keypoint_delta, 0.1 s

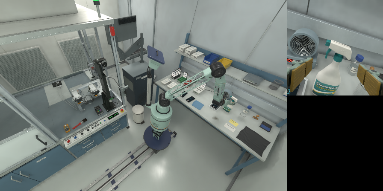R 1168 1201 1107, 82 40 40, 51 -20 -84, 115. Base. Camera 1450, 0 70 71, 100 0 0

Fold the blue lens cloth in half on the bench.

R465495522488535487493526481 B500500500
